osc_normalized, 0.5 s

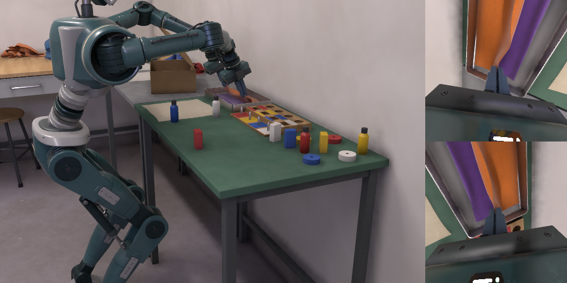R 612 -32 842, 38 -2 -93, 92 -6 38, 2. L 628 158 844, 38 -2 -92, -92 5 -38, 2. Base. Camera -304 -1641 1305, 41 85 -34, 90 -44 -1

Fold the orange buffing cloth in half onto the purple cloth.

[-0.172, 0.010, -0.144, 0.003, 0.062, 0.000, 0.93, -0.169, 0.004, -0.141, 0.006, 0.051, 0.000, 0.91, 0.000, 0.000, 0.000]
